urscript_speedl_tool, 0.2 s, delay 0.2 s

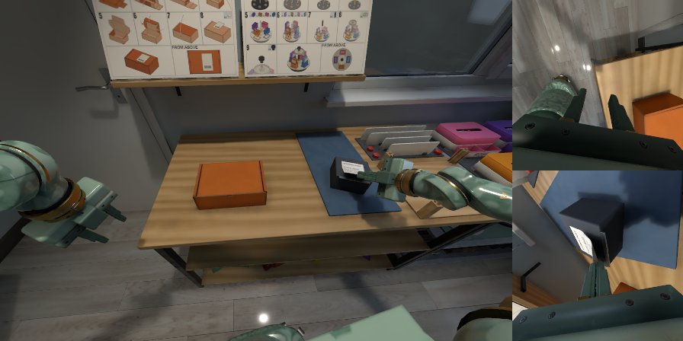R 345 409 375, -30 61 73, -19 72 -67, 0. L -329 366 176, -4 99 14, 35 -11 93, 40. Base. Head -14 46. Camera 531, 0 72 70, 100 0 0

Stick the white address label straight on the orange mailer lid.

speedl(in_tool([-0.025, -0.110, -0.031, 0.00, 0.00, 0.00]), a=5) # right
rq_move(255) # right
speedl(in_tool([0.000, 0.000, 0.000, 0.00, 0.00, 0.00]), a=5) # left
rq_move(162) # left
set_base([0.000, 0.000, 0.00])
set_head([0.00, 0.00])
